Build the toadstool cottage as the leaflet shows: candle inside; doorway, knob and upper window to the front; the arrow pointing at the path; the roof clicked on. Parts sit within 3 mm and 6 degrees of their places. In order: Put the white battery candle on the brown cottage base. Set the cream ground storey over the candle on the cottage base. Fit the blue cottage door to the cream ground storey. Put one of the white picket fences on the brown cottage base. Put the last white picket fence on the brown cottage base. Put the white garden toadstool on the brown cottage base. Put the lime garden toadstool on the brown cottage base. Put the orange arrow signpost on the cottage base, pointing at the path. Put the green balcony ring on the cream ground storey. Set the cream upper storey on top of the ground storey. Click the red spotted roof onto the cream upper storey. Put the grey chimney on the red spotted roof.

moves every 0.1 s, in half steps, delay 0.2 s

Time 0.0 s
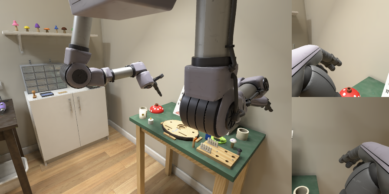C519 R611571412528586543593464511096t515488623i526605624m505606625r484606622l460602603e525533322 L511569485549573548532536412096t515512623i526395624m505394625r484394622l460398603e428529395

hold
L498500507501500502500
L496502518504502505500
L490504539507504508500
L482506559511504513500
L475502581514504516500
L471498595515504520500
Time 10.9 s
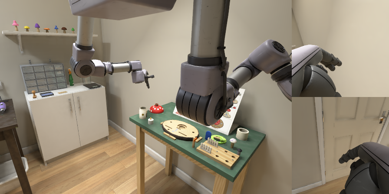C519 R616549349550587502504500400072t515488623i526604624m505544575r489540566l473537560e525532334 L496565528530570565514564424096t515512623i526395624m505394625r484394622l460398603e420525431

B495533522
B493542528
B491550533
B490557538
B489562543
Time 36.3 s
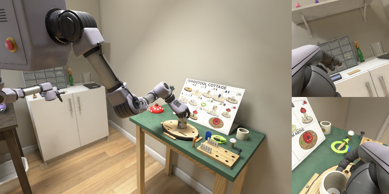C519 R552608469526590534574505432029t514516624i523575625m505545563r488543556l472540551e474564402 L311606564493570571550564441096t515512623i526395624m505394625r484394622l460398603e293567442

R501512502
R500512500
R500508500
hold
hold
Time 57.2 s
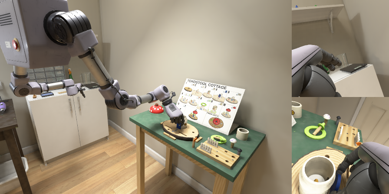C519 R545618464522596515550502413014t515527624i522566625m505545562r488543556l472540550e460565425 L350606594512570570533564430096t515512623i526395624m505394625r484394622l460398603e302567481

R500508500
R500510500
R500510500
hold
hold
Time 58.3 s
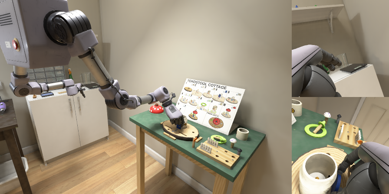C519 R545620464522596515550502413016t514525624i522567626m505545562r488543556l472540550e460565426 L350606594512570570533564430096t515512623i526395624m505394625r484394622l460398603e302567481

Rt500499500i500501500
Rt500495500i500505500m500500501
Rt501493500i501507500m500499505r500498505l500499504
Ri501505500m500499506r500499505l501498506
Rm500500506r500500506l501498507
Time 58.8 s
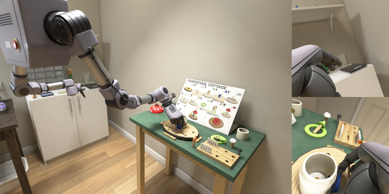C519 R545620464522596515550502413022t514521624i523572626m505545564r488542557l472540551e460565425 L350606594512570570533564430096t515512623i526395624m505394625r484394622l460398603e302567481

Rt500499500m500500506r500499506
Rm500499505l500500503
Rm500499504r500499503l500500502
hold
Rr500500501
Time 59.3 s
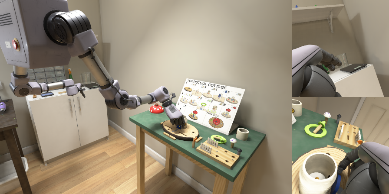C519 R545620464522596515550502413026t515518624i523574626m505544573r489540565l473538559e460565425 L350606594512570570533564430096t515512623i526395624m505394625r484394622l460398603e302567481

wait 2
R498496501t500497500i500503500
R497490499t500493500i501507500
R497478497t500490500i501510500
R498464494t500489500i501511500
R504448488t500491500i501509500
R514440474
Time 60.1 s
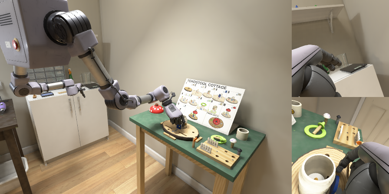C519 R544617463522596515550502413038t515511625i524582626m505544574r489540566l473538559e459565424 L350606594512570570533564430096t515512623i526395624m505394625r484394622l460398603e302567481

R532444451498498501500
R548450430498496501500
R564466410500496500500
R574482396500494500500
R578500390
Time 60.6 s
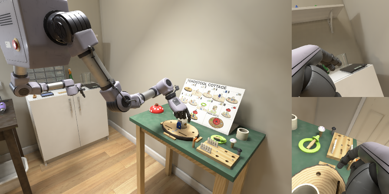C519 R551603452521597515551502414049t515503624i524589626m505544574r489540566l473538559e467564411 L350606594512570570533564430096t515512623i526395624m505394625r484394622l460398603e302567481

R578508390500494500500
R570512404
R560514416500496500500
R544512438
R530510458
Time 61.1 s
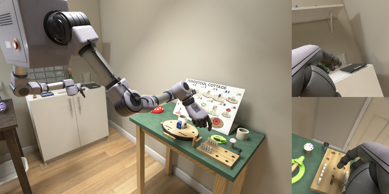C519 R570604426520597516555502417049t515503624i524590626m505544574r489540566l473538559e479555390 L350606594512570570533564430096t515512623i526395624m505394625r484394622l460398603e302567481

R514506480
hold
hold
hold
R504508505
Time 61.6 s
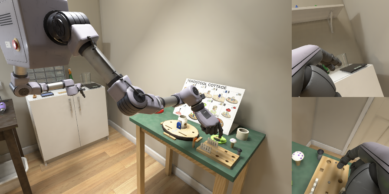C519 R575606418520597516556502417048t515503624i524590626m505544574r489540566l473538559e481553387 L350606594512570570533564430096t515512623i526395624m505394625r484394622l460398603e302567481

R510518509
R516532516500498500500
R522544520
R524552521
R524552519
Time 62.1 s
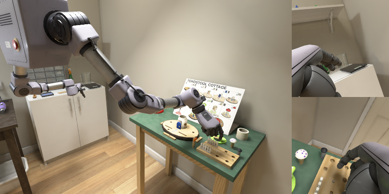C519 R578612421520597516556503417049t515503624i524590626m505544574r489540566l473538559e481554396 L350606594512570570533564430096t515512623i526395624m505394625r484394622l460398603e302567481

R518544515
R510534509
R506522506
R503514503
hold
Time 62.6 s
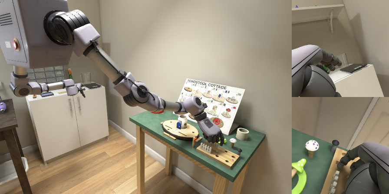C519 R582622424520597517556503418048t515503624i524590626m505544574r489540566l473538559e484553409 L350606594512570570533564430096t515512623i526395624m505394625r484394622l460398603e302567481

hold
hold
Rt500502500i500497500
Rt500506500i499493500
Rt500509500i499490500
Rt500511500i499489500
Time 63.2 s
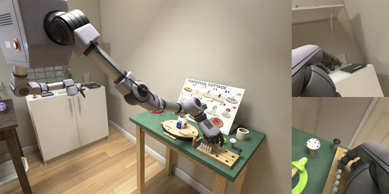C519 R582623424520597516556502417045t515505624i524587626m505544574r489540566l473538559e484553410 L350606594512570570533564430096t515512623i526395624m505394625r484394622l460398603e302567481

Rt500510500i500495500
Rt500498500i500499500
Rt501502500i500494499r500500499l500500499
Rt501507499i499488498m500500497r500500497l500500497
Rt501514499i499486498
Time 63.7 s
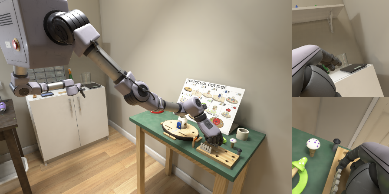C519 R582623424520597516556502417036t515511625i523579626m505544574r489540566l473538559e484553410 L350606594512570570533564430096t515512623i526395624m505394625r484394622l460398603e302567481

Rm500500497r500500497
R500498500t501516498i499486498m500500497r500500497l500500498
R502496499t502516498m500500497l500500498
R501490497m500500497r500500497l500500498
R499484498i499485497m500500497r500501497l500500498
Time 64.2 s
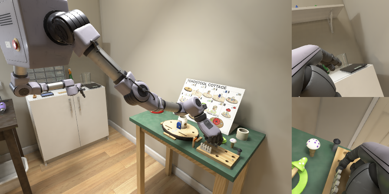C519 R582623424520597516556502417033t514513624i523578625m505544569r489540561l473538555e484553410 L350606594512570570533564430096t515512623i526395624m505394625r484394622l460398603e302567481

R499478498
R500476500m500500497r500501497l500501498
R502476499
R500482500
R500490500500498500500i499485498m500501498r500501499l500501499
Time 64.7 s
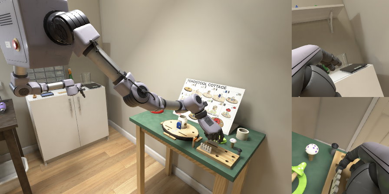C519 R582617424520597516556502417033t514512624i523577625m505544565r488541557l473538553e484553406 L350606594512570570533564430096t515512623i526395624m505394625r484394622l460398603e302567481

hold
R500498500
hold
hold
R490492508
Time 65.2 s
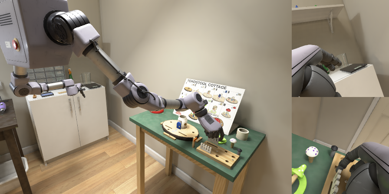C519 R582616424520597517557502418034t514513624i523578626m505545563r488542556l472539552e484553405 L350606594512570570533564430096t515512623i526395624m505394625r484394622l460398603e302567481

R479482518
R459468535500502500500
R441462548
R419458566
R404460578t504515498r500501500l500501499
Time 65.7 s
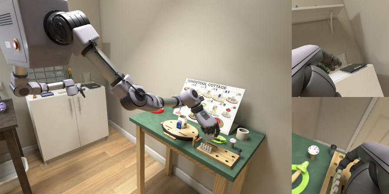C519 R575610430521596516556502417034t514513624i523578626m505545563r488542556l472539552e480556402 L350606594512570570533564430096t515512623i526395624m505394625r484394622l460398603e302567481

R396470585500502500500
R395482587
R391496589501502502500
R396512585501502502500
R403532580
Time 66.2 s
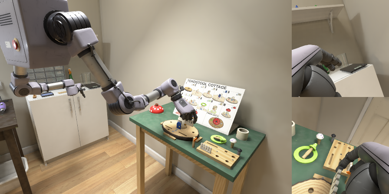C519 R550603451521596516555502417034t516513624i523578626m505545563r488543556l472540551e465565410 L350606594512570570533564431096t515512623i526395624m505394625r484394622l460398603e302567481

R416548569
R437554551
R457552536t501515498
R477540519
R492522507502502499500
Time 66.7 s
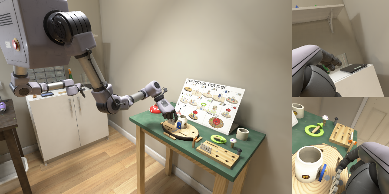C519 R531614467521596516555502416034t516513624i523578626m505545563r488543556l472540551e449569423 L350606594512570570533564431096t515512623i526395624m505394625r484394622l460398603e302567481

R498510501
hold
hold
hold
R502502499
R502504499
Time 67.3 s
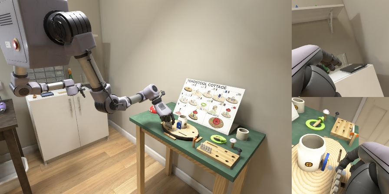C519 R530617468521596516554502416034t515513624i523578626m505545563r488543556l472540551e448569424 L350606594512570570533564430096t515512623i526395624m505394625r484394622l460398603e302567481

R500508500500498500500
R500510500
R500510500
R500506500
hold
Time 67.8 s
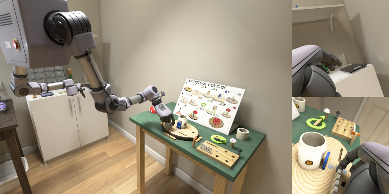C519 R530619468521596516555502416034t515513624i523578626m505545563r488543556l472540551e448569424 L350606594512570570533564430096t515512623i526395624m505394625r484394622l460398603e302567481

R500502500
hold
hold
R500504500
R500508500
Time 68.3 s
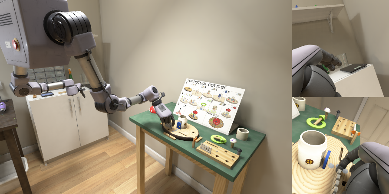C519 R530620468521596517555502416034t515513624i523578626m505545563r488543556l472540551e448569424 L350606594512570570533564430096t515512623i526395624m505394625r484394622l460398603e302567481

R500510500
R500510500
hold
hold
hold
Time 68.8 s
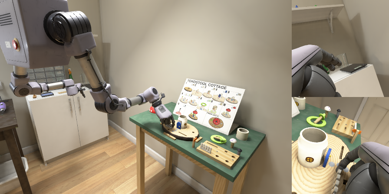C519 R530622468521596517555502416034t515513624i523578626m505545563r488543556l472540551e448569424 L350606594512570570533564430096t515512623i526395624m505394625r484394622l460398603e302567481

Rt501507500i499492499
Rt501500500i500499500
Rt500499500i500501500
hold
Rt500499500i500501500
Ri500501500
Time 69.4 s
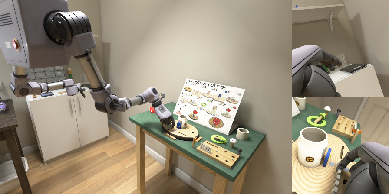C519 R530622468521596517555502416037t515510624i523580626m505545563r488543556l472540551e448569424 L350606594512570570533564430096t515512623i526395624m505394625r484394622l460398603e302567481

Rt500495500i500505500m500500501
Rt500493500i501508500m500499505r500498504l500499504
Rt501495500m500500506r500499505l501497505
Rt500498500m500500506r500499505l501498506
Rt500501500i500501500m500500506r500499505l500499504
Rt500501500m500499505r500499505l500500504
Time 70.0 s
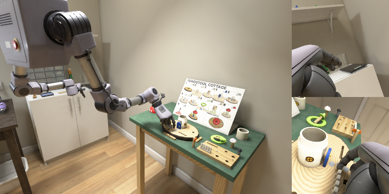C519 R530622468521596517555502416047t515504624i524587626m505544569r488542560l473538556e448569424 L350606594512570570533564430096t515512623i526395624m505394625r484394622l460398603e302567481

Rr500498504
Rm500500502
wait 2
R500496500t500498500i500502500
R497488499
R497476499
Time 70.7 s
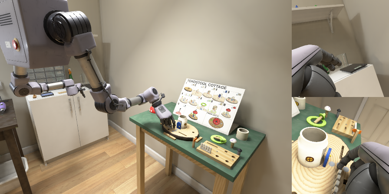C519 R530622468521596517555502416046t515505624i524588626m505544574r489540566l473538560e448569424 L350606594512570570533564430096t515512623i526395624m505394625r484394622l460398603e302567481

R498466494
R502458482
R510454467501500497500
R524460441502500495500
R537468417506500494500
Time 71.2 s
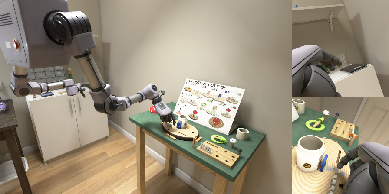C519 R530614466521596517555502416048t515504624i524589626m505544574r489540566l473538560e448570420 L350606594512570570533564430096t515512623i526395624m505394625r484394622l460398603e302567481

R548480394507500491500
R554490382509500489500
R556498375509498489500
R557500372511498488500
R558500374511500488500
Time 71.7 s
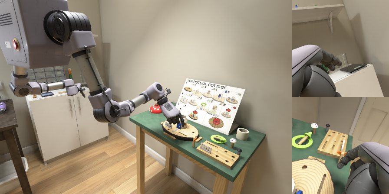C519 R540608442529593522555503417048t515504624i524589626m505544574r489540566l473538560e456567389 L350606594512570570533564430096t515512623i526395624m505394625r484394622l460398603e302566481

R557504378509500490500
R551506391507500491500
R544506406506500494500
R531506430504500494500
R520504455503500497500
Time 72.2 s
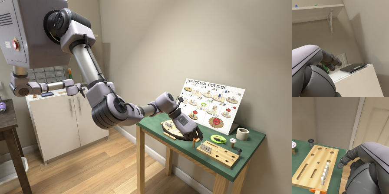C519 R554609412537588530556504417048t515504624i524589626m505544574r489540566l473538560e468547358 L350606594512570570533564430096t515512623i526395624m505394625r484394622l460398603e302566481

R509504478
hold
hold
hold
R506506504
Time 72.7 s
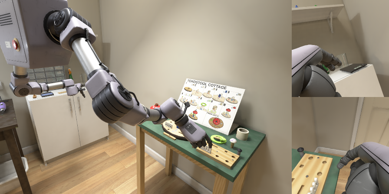C519 R558610403539587532556505417048t515504624i524589626m505544574r489540566l473538560e470542353 L350606594512570570533564430096t515512623i526395624m505394625r484394622l460398603e302567481

R514514510500498500500
R524526519
R530534526
R534540531
R533542529499498498500
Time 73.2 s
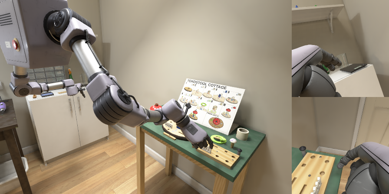C519 R561613406538587532557505418048t515504624i524589626m505544574r489540566l473538560e469549361 L350606594512570570533564430096t515512623i526395624m505394625r484394622l460398603e302567481

R527538522
R516528516
R510518509500500500500
R506512504
hold
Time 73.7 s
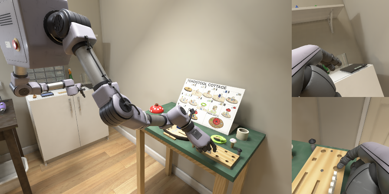C519 R568622412538587532558505419048t515504624i524589626m505544574r489540566l473538560e469557374 L350606594512570570533564431096t515512623i526395624m505394625r484394622l460398603e302567481

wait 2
Rt500503500i500498500
Rt500507500i499494500
Rt500510500i499491500
Rt500511500i499489500
Rt501500500i500499500
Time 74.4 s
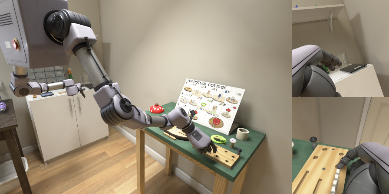C519 R569623412538587532558505419042t515508624i524586626m505544574r489540566l473538560e469557375 L350606594512570570533564430096t515512623i526395624m505394625r484394622l460398603e302567481

Rt501503500i500498500m500500499r500500499l500500499
Rt501508499i500493499m500500497r500500497l500500497
Rt500513499i499488498
Rm500500497r500500497
R502496499t501516498i499486498m500500497r500500497l500500498
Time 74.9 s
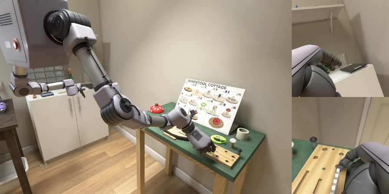C519 R568623412538587532558505419034t515513624i523579626m505544572r489540564l473538558e469557375 L350606594512570570533564430096t515512623i526395624m505394625r484394622l460398603e302567481

R503490501i499486498m500500497l500500498
R500482500t503517498m500500497r500500497l500500498
R500478500t503516498m500500497r500501497l500500498
R502474499
R500478500m500500497r500501498l500501498
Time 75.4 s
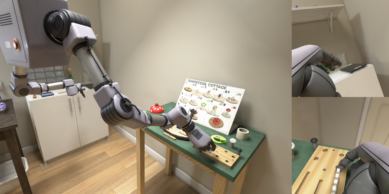C519 R568621412538587532558505419033t514514624i523579625m505544568r489540560l473538555e469556373 L350606594512570570533564430096t515512623i526395624m505394625r484394622l460398603e302567481

R500482500
R500488500m500500497r500501498l500501498
hold
hold
Rm500501499r500501499l500501499
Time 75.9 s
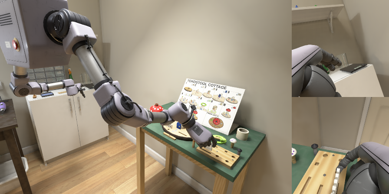C519 R569616412538587532558505419033t514514624i523579625m505544564r488541556l473539552e471554371 L350606594512570570533564430096t515512623i526395624m505394625r484394622l460398603e302567481

hold
R499494503
R496482506
R490464514
R483448529
R470444548
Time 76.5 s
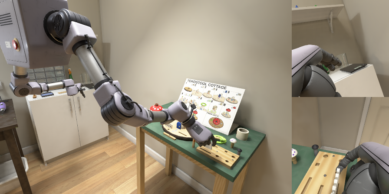C519 R568614413538587532558505418033t514514624i523579625m505545562r488543555l472540551e471553369 L350606594512570570533564430096t515512623i526395624m505394625r484394622l460398603e302567481

R456454568
R447480584501502502500
R444508594
R444536594498502501500t504515498
R447552584
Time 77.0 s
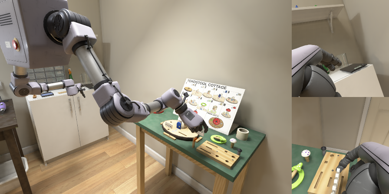C519 R559604428538587532557505418033t514514624i523579625m505545562r488543555l472540551e466560378 L350606594512570570533564430096t515512623i526395624m505394625r484394622l460398603e302567481

R455554573
R468548555
R481534532
R490522514
R497512503
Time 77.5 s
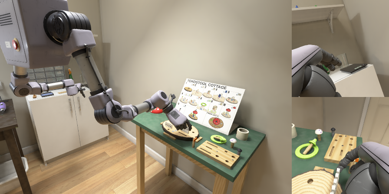C519 R548616447538587531557504418033t516514624i523579626m505545562r488543555l472540551e455569398 L350606594512570570533564431096t515512623i526395624m505394625r484394622l460398603e302567481

hold
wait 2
R500500500
R501502502500498500500t501516498
R499508503
R499510503500496500500
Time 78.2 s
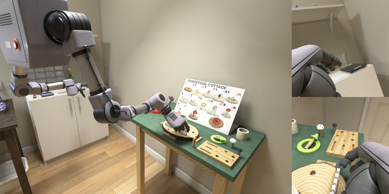C519 R547618448538587531557504418033t516514624i523579626m505545562r488543555l472540551e454569399 L350606594512570570533564430096t515512623i526395624m505394625r484394622l460398603e302567481

R498510501
R500508500
hold
hold
hold
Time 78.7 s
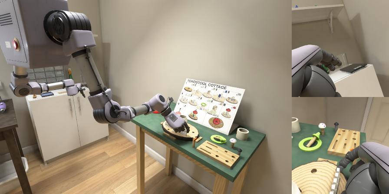C519 R547620448538587532558504419033t516514624i523579626m505545562r488543555l472540551e454570399 L350606594512570570533564430096t515512623i526395624m505394625r484394622l460398603e302567481

R500502500
R499498498
R497496499
R498492501
R501490502
R503492501
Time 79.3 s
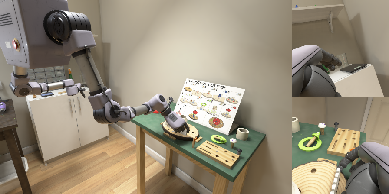C519 R547619448538587532558505419033t515514624i523579626m505545562r488543555l472540551e454570398 L350606594512570570533564430096t515512623i526395624m505394625r484394622l460398603e302567481

R502496499
hold
hold
hold
R500502500498502501500
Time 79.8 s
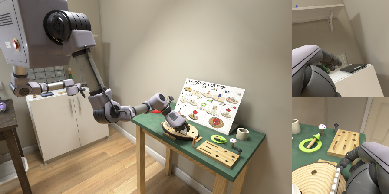C519 R547618448538587532558504419033t515514624i523579626m505545562r488543555l472540551e454569398 L350606594512570570533564430096t515512623i526395624m505394625r484394622l460398603e302567481

R498504501
R498508501496502501500
R500512500
R500512500497502499500
R500510500
hold
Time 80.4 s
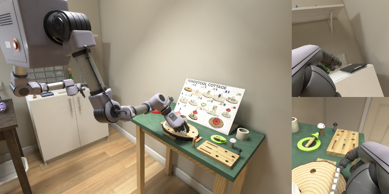C519 R547620448538588530557503418033t515514624i523579626m505545562r488543555l472540551e454570400 L350606594512570570533564430096t515512623i526395624m505394625r484394622l460398603e302567481

hold
hold
R497502499
R497500499
R497496499
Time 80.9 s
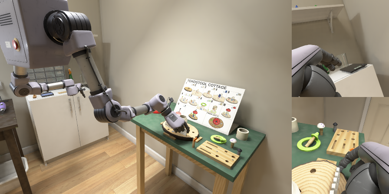C519 R547620448538588529557503418033t516514624i523579626m505545562r488543555l472540551e454570400 L351606594512570570533564430096t515512623i526395624m505394625r484394622l460398603e302567481

R500492500
R500492500
R500492500
R500496500
hold
